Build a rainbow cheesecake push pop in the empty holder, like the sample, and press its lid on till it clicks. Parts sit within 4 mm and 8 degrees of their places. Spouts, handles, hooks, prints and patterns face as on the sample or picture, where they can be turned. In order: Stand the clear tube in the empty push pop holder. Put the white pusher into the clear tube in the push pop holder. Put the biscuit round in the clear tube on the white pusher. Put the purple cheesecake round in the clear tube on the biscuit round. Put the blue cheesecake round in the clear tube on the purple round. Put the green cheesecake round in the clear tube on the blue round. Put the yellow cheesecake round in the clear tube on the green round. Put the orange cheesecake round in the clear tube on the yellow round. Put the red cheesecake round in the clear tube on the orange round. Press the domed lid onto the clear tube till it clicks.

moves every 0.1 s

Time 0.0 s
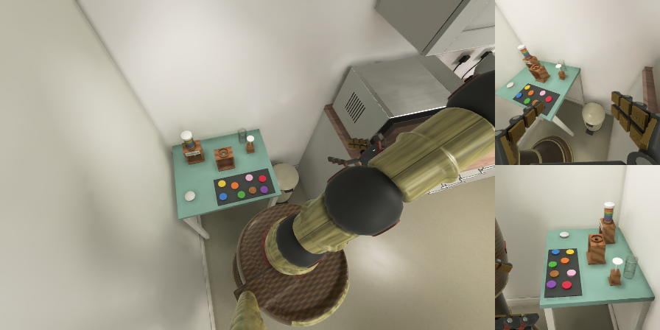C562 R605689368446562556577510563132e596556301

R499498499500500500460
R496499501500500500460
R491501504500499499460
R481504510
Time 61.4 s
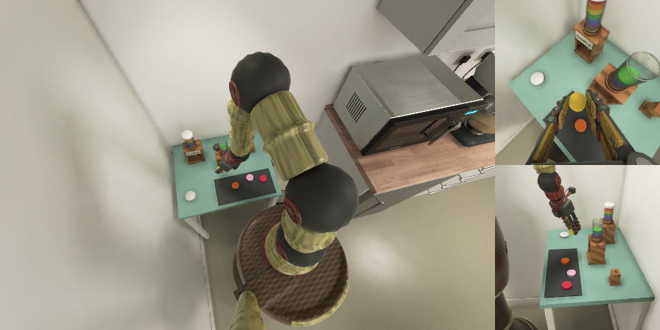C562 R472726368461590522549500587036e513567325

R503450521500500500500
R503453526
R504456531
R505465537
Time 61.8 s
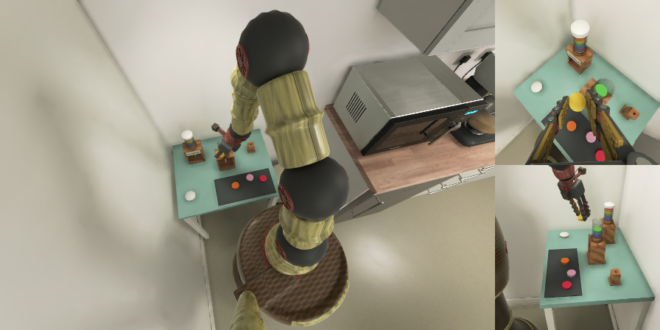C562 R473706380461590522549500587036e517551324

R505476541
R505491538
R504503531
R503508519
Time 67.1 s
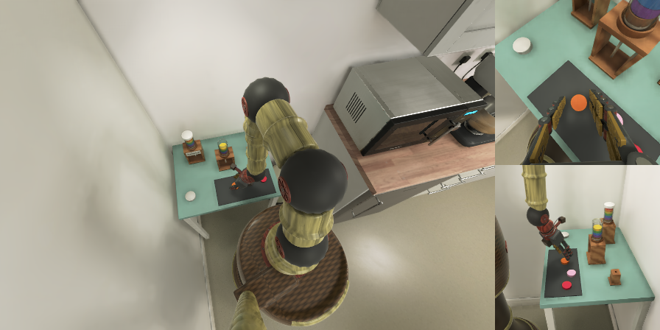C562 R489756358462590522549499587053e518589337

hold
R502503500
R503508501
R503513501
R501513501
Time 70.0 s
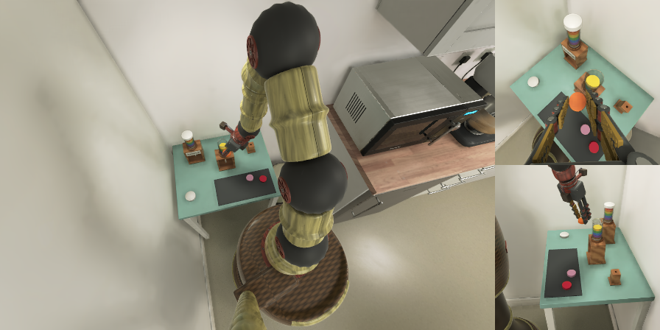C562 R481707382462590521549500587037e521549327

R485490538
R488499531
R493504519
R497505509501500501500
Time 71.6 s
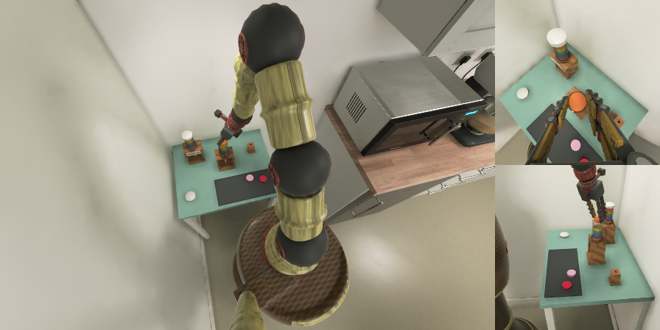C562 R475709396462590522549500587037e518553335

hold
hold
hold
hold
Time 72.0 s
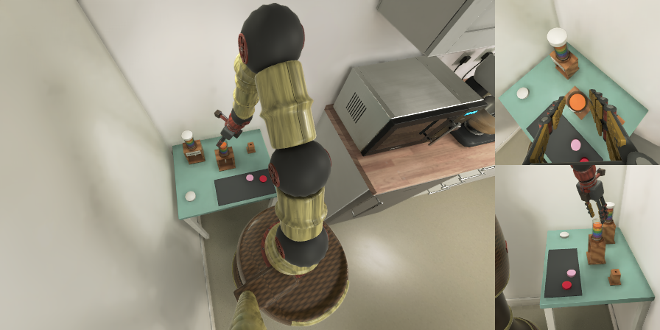C562 R475709396462590522549500587053e518554335

hold
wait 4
R503494498
R507490496
R518494490
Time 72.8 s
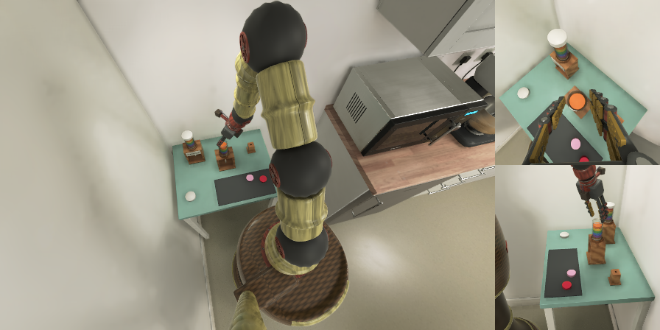C562 R476707395462590522550500587053e519552334

R529504484500501500500
R538515480
R542524478500502500500
R542531478500502500500
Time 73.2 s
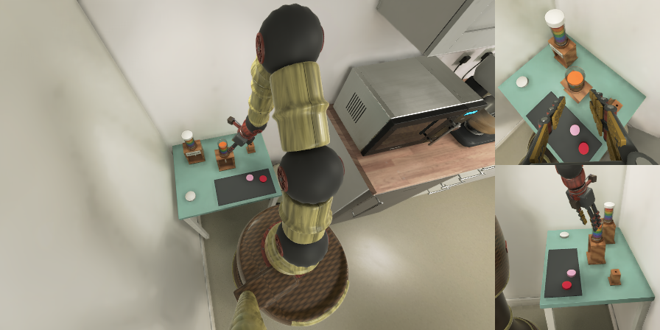C562 R491713388463590522551500586053e526554334

R540533479500502500500
R539534479500502500500e520525517
R538535479500502499500
R537537480500502499500
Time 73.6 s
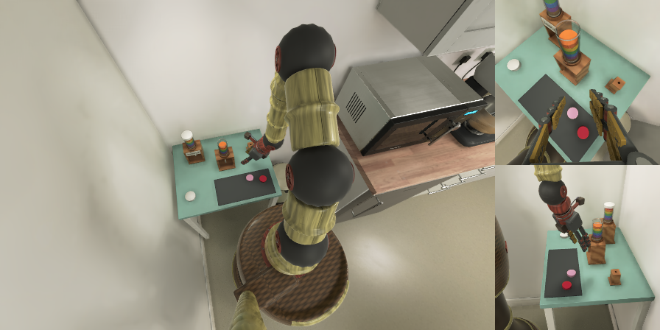C562 R507728380463590523553500585053e535564340

R536537481500502499500
R535537481500502500500
R532537482500502500500
R526534485500502499500
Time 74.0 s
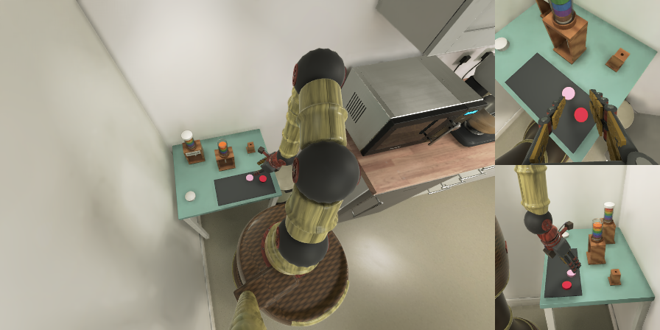C562 R522745372463590524556501583053e548580346

R519528489
R511520492500501499500
R505512495
R502504498
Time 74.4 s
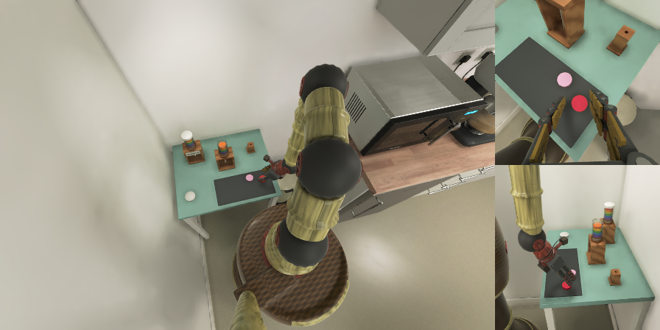C562 R528755369464590525557501582053e553589348

hold
R500498499
hold
hold
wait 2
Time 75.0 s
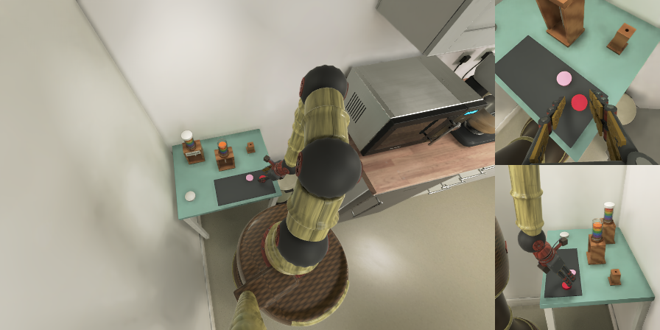C562 R528756369464590525557500582053e553589348

hold
R498498499
hold
hold
hold
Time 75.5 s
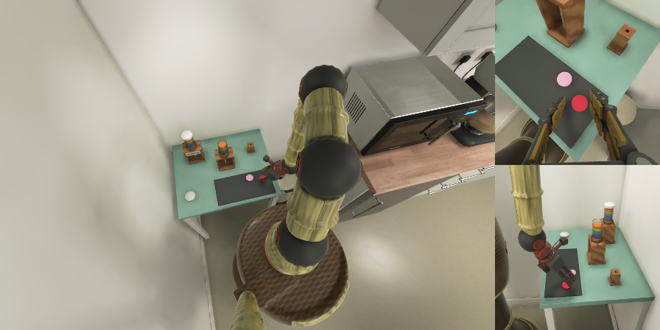C562 R528756369464590525557500582053e553589348

R501503500
R502508501
R502512501
R501513499
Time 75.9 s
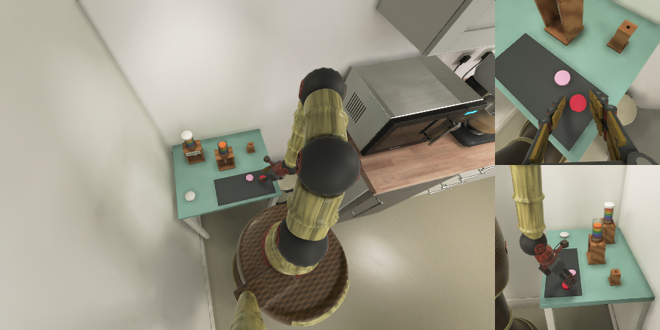C562 R529759370464590524557500582053e553593349

R500509499
R499505498501500500483
R499502498
hold
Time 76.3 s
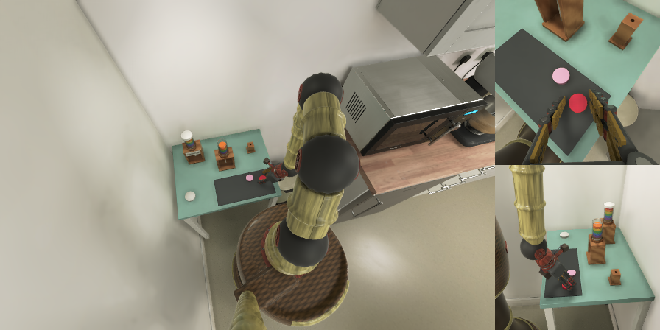C562 R529763370464590525557500582053e554596350

R500499499
hold
hold
hold
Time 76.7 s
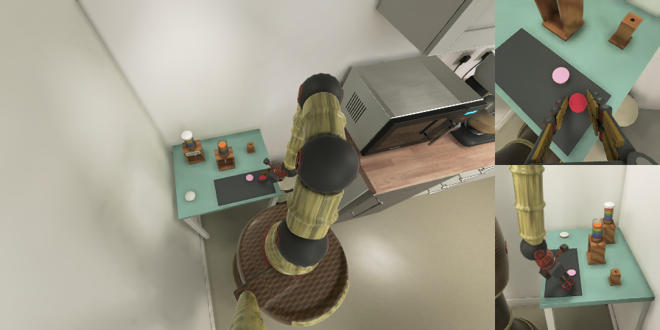C562 R529763370464590525557500582040e554597350

hold
hold
R500498499500500500497
hold
hold
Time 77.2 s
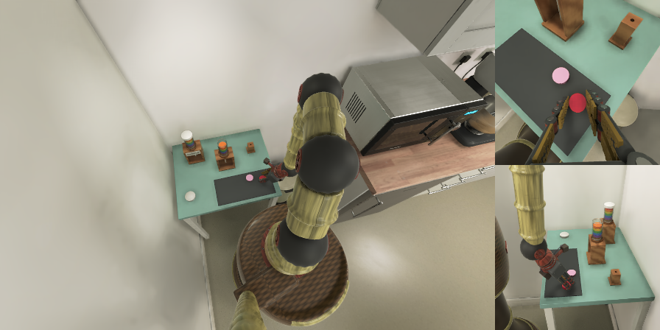C562 R529763370464590525557500582037e554597350

R498492499
R496484500
R492471503
R486461506500499499500
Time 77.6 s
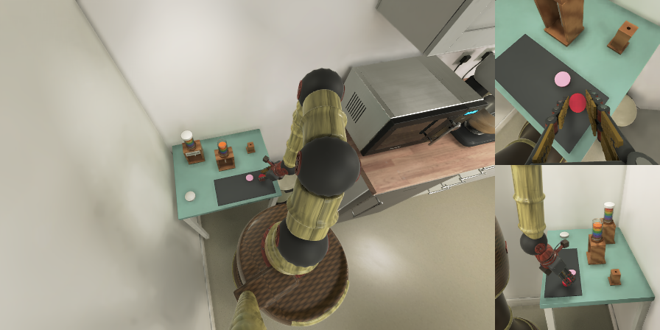C562 R527757370464590525557500582037e551590348

R481454508
R477453510500498500500
R475453512
R473454513499498501500
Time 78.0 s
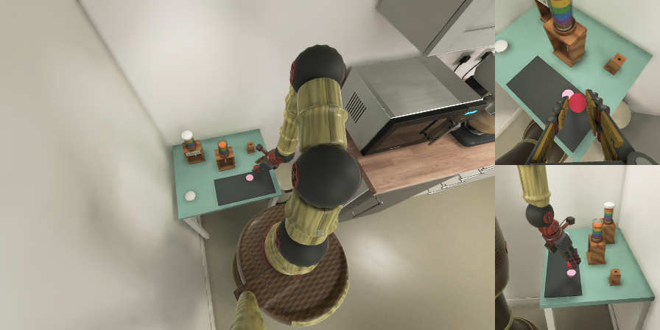C562 R518737375465590525555499583037e543572341

R471456513499497501500
R469458514
R467460515500498500500
R465461516500498500500
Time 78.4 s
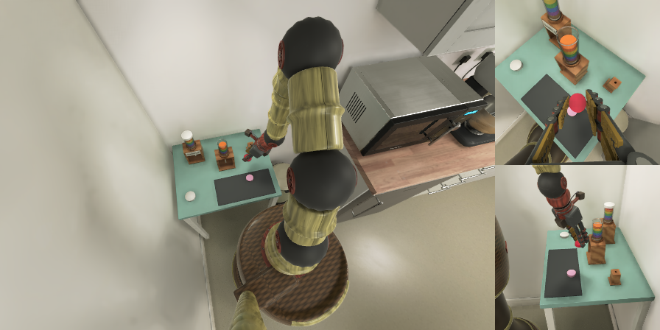C562 R505719381464590523553500585037e534557334

R462465517500498501500
R460469519500498501500
R459475520500498501500
R459481520500498501500
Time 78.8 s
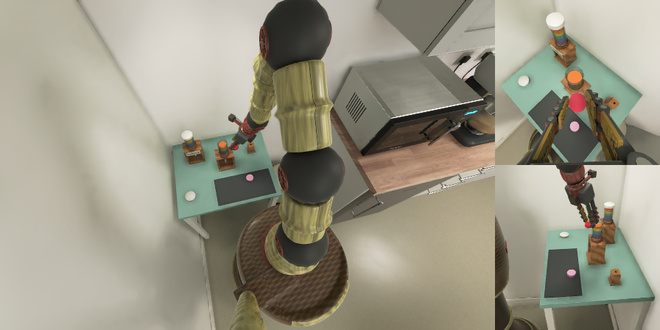C562 R488706390463590522550500586037e525549331

R463491517
R471500514
R483505508501500501500
R492505504
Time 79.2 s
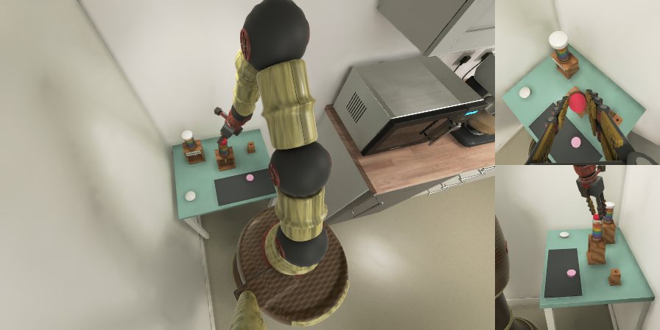C562 R475705396463590521549500587037e519551333

R499503500
hold
hold
hold
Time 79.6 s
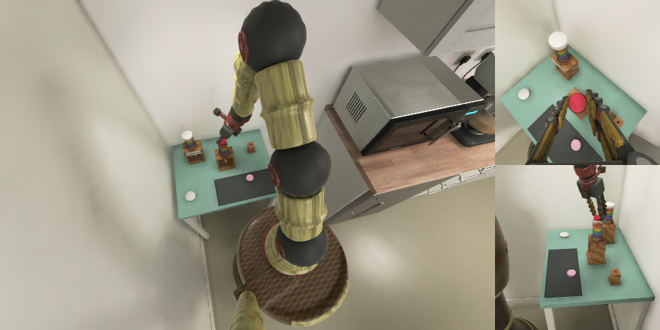C562 R474706396462590522549500587037e518552334

hold
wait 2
R502499498
hold
R502499499
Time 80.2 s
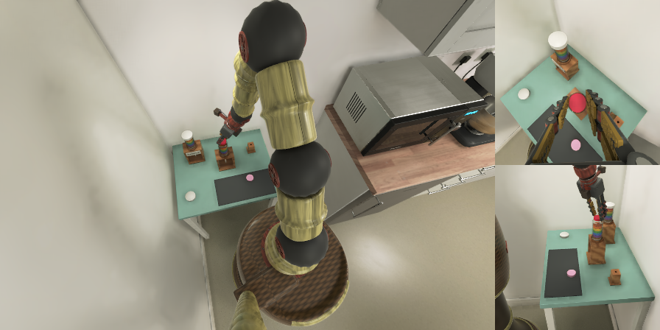C562 R474707396462590522549500587037e518552334

hold
R501499499
hold
R501501498
R501503498
